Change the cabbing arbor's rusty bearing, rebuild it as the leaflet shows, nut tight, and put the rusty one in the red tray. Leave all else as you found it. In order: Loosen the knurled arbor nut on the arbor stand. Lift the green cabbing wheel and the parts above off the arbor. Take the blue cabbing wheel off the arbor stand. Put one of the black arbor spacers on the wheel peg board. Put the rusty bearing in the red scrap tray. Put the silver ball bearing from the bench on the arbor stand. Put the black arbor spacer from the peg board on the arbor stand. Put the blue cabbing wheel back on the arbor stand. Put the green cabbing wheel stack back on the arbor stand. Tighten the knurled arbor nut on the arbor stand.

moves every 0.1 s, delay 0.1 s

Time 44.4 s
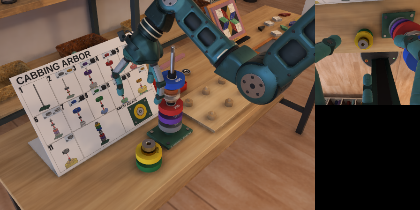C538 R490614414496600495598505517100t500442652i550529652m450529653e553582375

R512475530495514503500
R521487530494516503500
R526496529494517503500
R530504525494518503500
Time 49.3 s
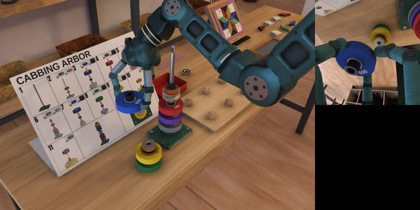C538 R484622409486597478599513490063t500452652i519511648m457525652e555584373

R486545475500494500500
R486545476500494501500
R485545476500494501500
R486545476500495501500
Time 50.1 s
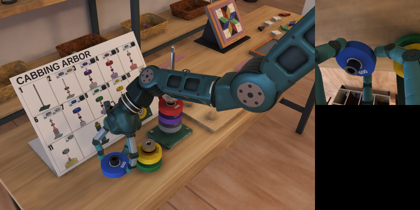C538 R473660389489596476599513506063t500452652i519511648m457525652e547582369

R497520497
R499510499505500498500
R500503499511500496500
R500499497515500494500
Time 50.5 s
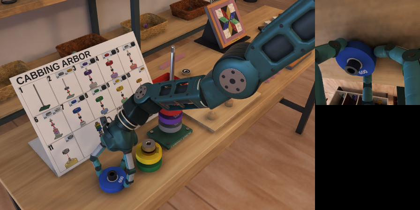C538 R471670387491597479599511508063t500452652i519511648m457525652e540577372

R500497497516500493500
R499498498513500494500
hold
hold
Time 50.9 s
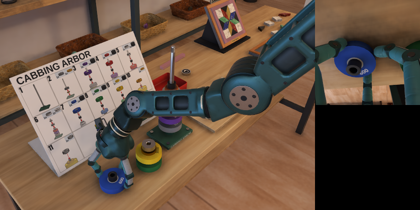C538 R471669387499600498600501509063t500452652i519511648m457525652e542581365

hold
R500500500
hold
R500500500
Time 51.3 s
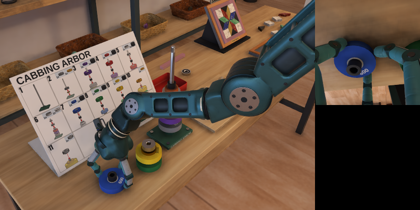C538 R471669387500600500600500510063t500452652i519511648m457525652e542581364

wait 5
Rt500519497m524487495
R500501500500499500500t500509499m512493499
R500501500501498500500t500499500m500500501
R500501500501497500500i501501500m499500500
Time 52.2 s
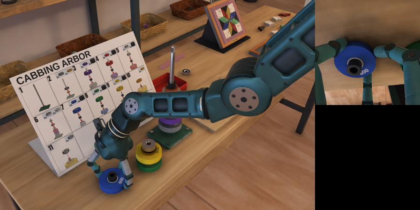C538 R471669387500600500599500510064t500452652i519511648m456525653e542581364

R500501500501497500500t500498500i502501500m499500500
R500497500500500500500t500498500i503502500m499501499
R501491500500503500500t500497500i503502501m498501500
R501483500500503500500t500492500i515509503m493504500
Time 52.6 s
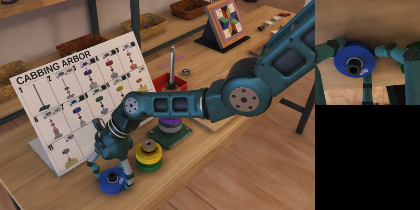C538 R471668387500600500599500512069t500449652i521512648m454526653e542581364

R501477499t500492500i522513504m492504500
R500476500t500496500i523513503m495503500
R500480500t500501500m499500500
R499488501i508505501m502499500
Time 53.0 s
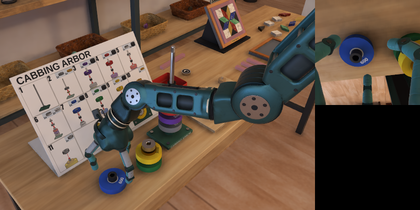C538 R471659387500600501599500510096t500441652i543525652m448530653e547584362

R500496500m504498500
Rt500501500i502501500
hold
R500498500t500503500i498499500m502499500
R500489500t500508500i493496500m506496500
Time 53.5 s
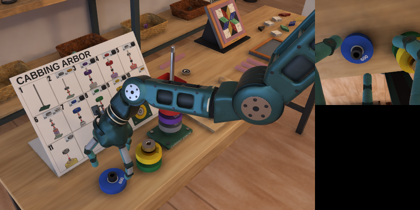C538 R471657387500600500600500510096t500443652i549528653m451528653e547584362

R501477501500501500500t500511500i490494500m510494500
R504463505499502500500t500512500i490494500m510494500
R508454510498503501500t500512500i490494500m510494500
R514451516496504502500t500512500i490494500m511494500
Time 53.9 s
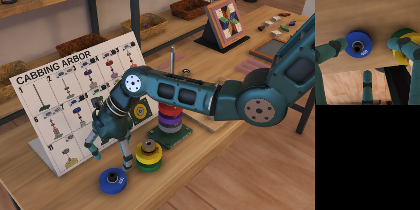C538 R472649387500600500600500509075t500455652i540523653m460523653e549585361

R518453521495506503500t500512500i489494500m511494500
R520454524495507503500t500502499i497499499m503498499
R521455525495507503500t500507498i491495497m509495497
R522455525494507503500t500503500i497498500m504498500
